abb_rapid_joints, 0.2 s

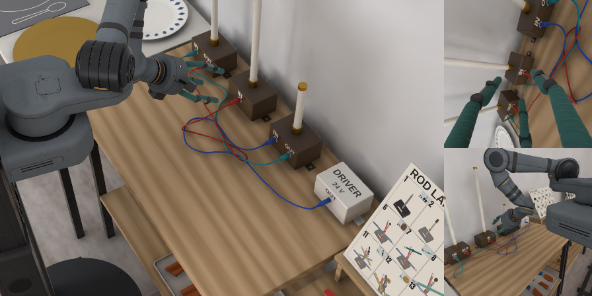R joints 4 -65 73 146 67 -97 -91, 524 179 157, 77 15 -62, -14 -91 -40, 77. Torso joints 894. Base. Camera 46 -1120 1523, 24 60 -76, 93 -36 1
MoveAbsJ [3.5,-64.9,73.0,146.1,67.3,-96.7,-90.7], vmax, fine, tool0;
g_MoveTo 77.1;
Set_torso [893.7];
Set_base [0.0,0.0,0.0];

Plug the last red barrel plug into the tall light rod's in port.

MoveAbsJ [9.5,-74.7,68.8,146.2,67.9,-90.7,-94.1], vmax, fine, tool0;
g_MoveTo 98.1;
Set_torso [896.1];
Set_base [0.0,0.1,0.0];
